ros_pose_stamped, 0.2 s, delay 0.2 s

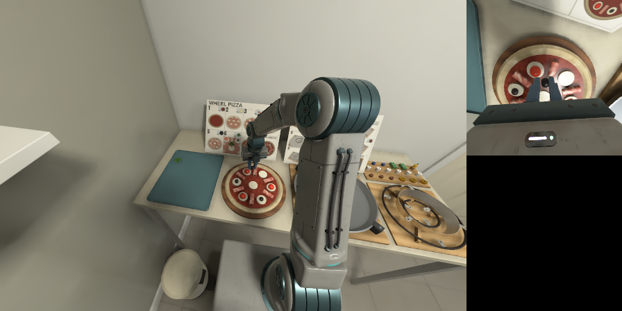R 502 133 80, -1 0 -100, 29 -96 0, 17. Base. Head 8 46. Camera 3 161 673, 68 9 -72, 13 -99 0
pose: {position: {x: 0.5023, y: 0.1331, z: 0.0796}, orientation: {x: 0.989, y: 0.148, z: -0.004, w: 0.000}}
gripper: {position: 0.0166}
base: {forward: 0.0000, left: 0.0000, turn_left: 0.000}
head: {pan: 0.133, tilt: 0.810}

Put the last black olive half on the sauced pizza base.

pose: {position: {x: 0.5018, y: 0.0745, z: 0.0528}, orientation: {x: 0.989, y: 0.148, z: -0.005, w: 0.002}}
gripper: {position: 0.0161}
